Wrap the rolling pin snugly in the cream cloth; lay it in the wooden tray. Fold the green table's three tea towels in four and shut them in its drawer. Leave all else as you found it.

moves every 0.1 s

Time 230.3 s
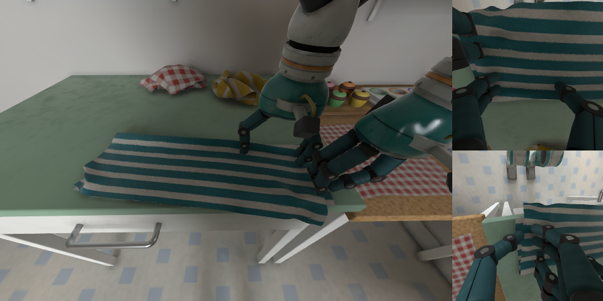C546 R542551283474597500403474498010t500486645i512513647m488513647e614448268 L522551300497600501401497513089t500554645i512447647m488448647e457463287 E500546

R500506500 L500505500
R501505500 L500505501
R501505500 L500505500
R500505500 L500504500
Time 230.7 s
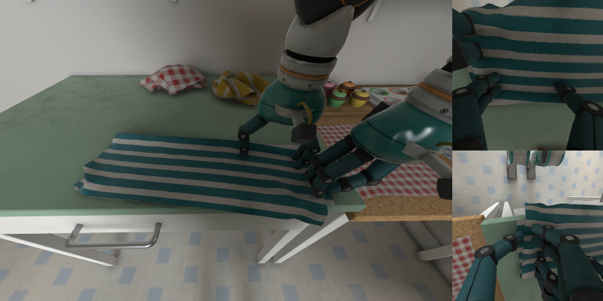C546 R542554283474597500403474498010t500486645i512513647m488513647e614450269 L522554300497600501401497513089t500554645i512447647m488448647e458465287 E500546

hold
R500503500 Lm500499500
L500502500
Li500499500
Rt500497502
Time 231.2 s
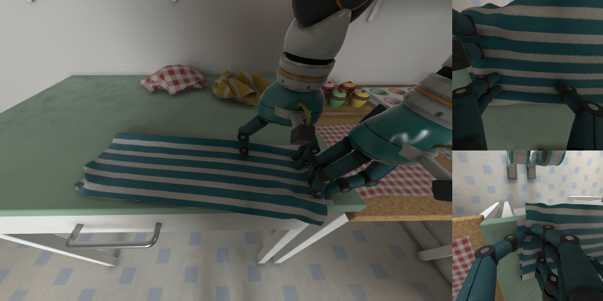C546 R542554283474597500403474498008t500488644i512513647m488513647e614451269 L522554300498600501401498513089t500554645i512448647m488448647e457465287 E500546

Rt500496502 L500502503500499501500
L500501505500498501500
L501501507500497501500m500499499
Rt500495503 L501501508501496501500
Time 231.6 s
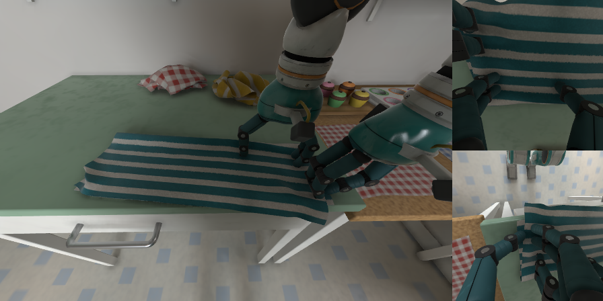C546 R542554283474597500403474498008t500488644i512513647m488513647e614451269 L523554302498600500401498511090t500554645i512447647m488447647e458466287 E500546

L500501507501496501500
Rt500494503 L500501507500496501500
L501501507500496501500
Rt500493502 L501501508501497501500m500500501
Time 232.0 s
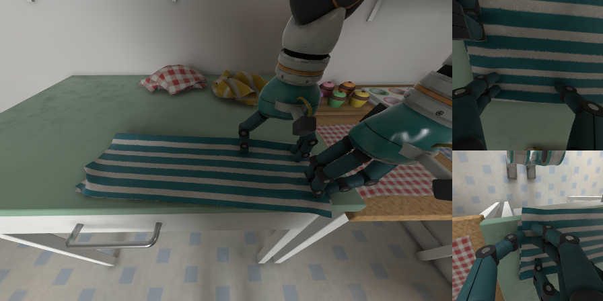C546 R542554283474597500403474498008t500488645i512513647m488513647e614450269 L523554304498600500400498505091t500554645i512446646m488447646e459466286 E500546

L500501507501497500500
Rt500493502 L500501507500496500500i500501500
Rt500493502 Lm500501500
R501504499
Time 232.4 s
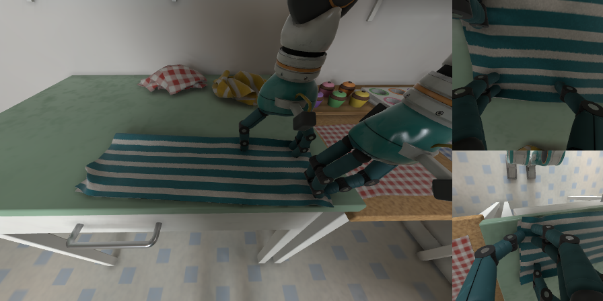C546 R542554283474597500403474498009t500487645i512513647m488513647e614450269 L523554307498600500400498501091t500554645i512447646m488446647e459467286 E500546

Rt500493503
Rt500492503 Lm500501500
R501503499 L500500501
R501499499 L499496501
R501494499 L499492501
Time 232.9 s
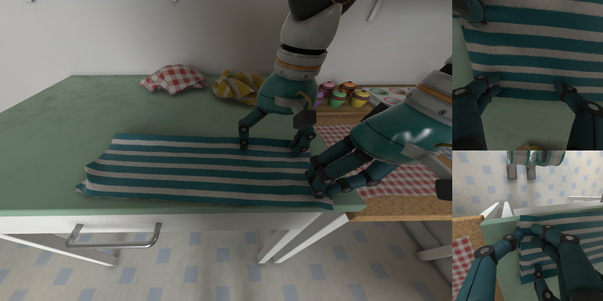C546 R542553282474597500403474498013t500483647i512513647m488513647e614450269 L523553307498600500400498501090t500554645i512447646m488447647e459466286 E500546

R501491500t500494502 L500489501
R500489500t500501500 L500489500e501490499
R500489500t500505498 L499490499e500490500
R501489500t500506498 L499490500
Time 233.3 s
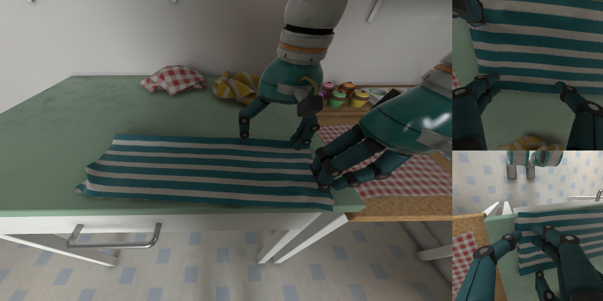C546 R542549283474597500403474498013t500483647i512513647m488513647e615447267 L523548307498600500400498501090t500554645i512447646m488447647e458463286 E500546

R501491499 L498492500
R500489501t500501499i500501500m500501500 L497489501i500501500
R499490502499500498500 L488489500t500495500i500505500m500504500
R497491503500500497500t500498500i500502500m500502500 L479488500t500497500i500504500
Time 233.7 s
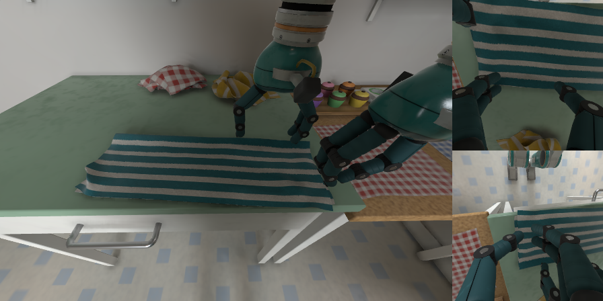C546 R542544283476597500403476498012t500485645i512514647m488514647e615444266 L519543307498600501400498501086t500552645i512449646m488449646e455460287 E500546

R496491503500500496500m500502500 L474488501t500496500i500504500
R497491503500500496500t500497500i500502500m500503500 L473487501t500489500i500508500m500508500
R497491503500500496500t500498500i500502500 L474487501t500498500i500504500m500504500
R497491502499500496500t500497500i500503500m500503500 L475487502t500499500i500504500m500505500e477486500
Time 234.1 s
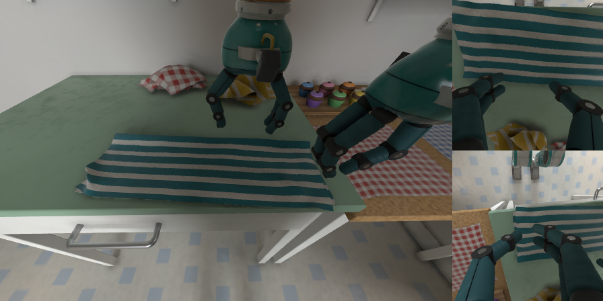C546 R541540284482598500402482498017t500482646i512516647m488516647e612441268 L507538307498600501400498501074t500546645i512455646m488455646e443455288 E500546

R496490503500500496500 L474487502t500501500
R497491503500500496500t500498500i500503500m500502500 L474487501t500498500i500504500m500505500
R497491503500500496500 L474488501t500497500
R497491503500500496500t500498500i500502500m500502500e490490504 L474487501t500495500i500505500m500505500
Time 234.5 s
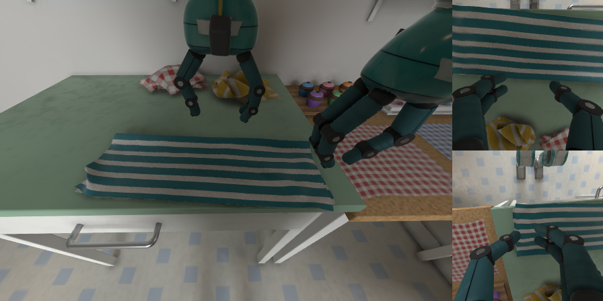C546 R540536285488599500401488498022t500480646i512519647m488519647e609438270 L496532308498600501400498501069t500545645i512458646m488459647e432449287 E500546

R497491504500500496500m500502500 L474487501t500495500
R495491504500500497500t500498500i500502500m500503500 L473487501500499501500t500495500i500504500m500503500
R487494504499500498500m500502500 L469492499500496500500t500496500i500503500m500503500
R478495506500501498500t500498500i500502500m500502500 L466494497501493499500t500490499i500508499m500508499
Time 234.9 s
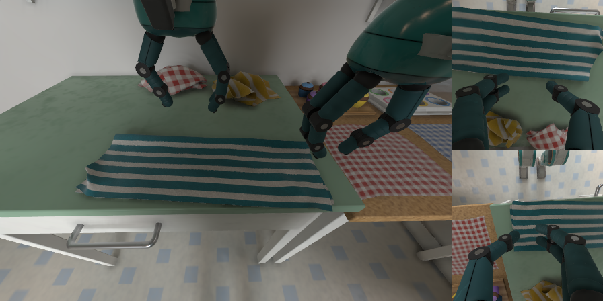C546 R535533287492600500400492498026t500478646i512521647m488521647e604435273 L483527308498600501400498497059t500539645i512463646m488463647e420445284 E500546

R474495507500501498500 L463496496501491499500t500497500i500502500m500502500e467491488
R474496506500501499500t500498500i500502500m500502500 L462497496501491500500t500494500i500505500m500505500e468490486
R474496506500502499500m500501500 L464496496501491500500t500503501i500498501m500498501
R475495506500502499500t500498500m500502500 L464495496501491499500t500502500
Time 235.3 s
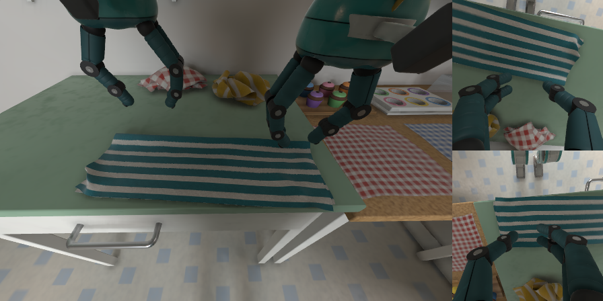C546 R524531290494600500400494501030t500476646i512523647m488523647e593435279 L467525305499600503401499483052t500535646i512466647m488466647e405442277 E500546

R474496506500501499500t500499500m500501500e473497510 L463496496501491499500i500498500m500498500
R474496507500501499500t500499500i500502500m500502500 L463496496501491499500
R474496507500501498500t500499500m500501500 L463496496501491499500
R475497506500502498500t500498500m500502500 L463497496501491500500t500499500i500501500m500501500
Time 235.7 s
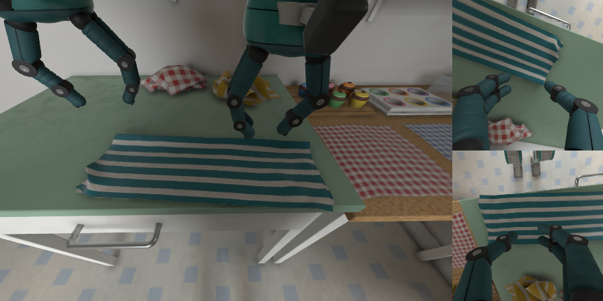C546 R513529293497600500400497502033t500475646i512524647m488524647e581434283 L450524303500600505405501470055t500536645i512465646m488465647e392440267 E500546

R474496507m500501500 L463496496501491500500t500495500i500503500m500504500
R474495506500501499500t500498500i500502500m500502500 L463496496501491499500t500500501i500500501m500501500e476494474
R475495506500501499500 L464496496502491499500t500496500i500503500m500503500
R475496506500502499500e474499503 L464495496502491500500t500501500i500501500m500501500
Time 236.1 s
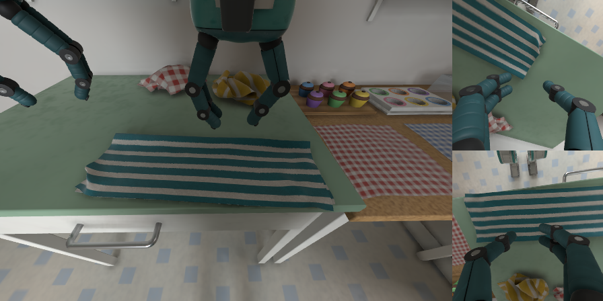C546 R501527295499600500400499505037t500473646i512526647m488526647e570435286 L434522301500600508410503457050t500534646i512467647m488467647e381438256 E500546

R474496507500502499500t500499500 L463495496501491500500m500500499
R476496506500501499500 L465496496501491499500t500501500m500499500
R486498503 L479499497
hold
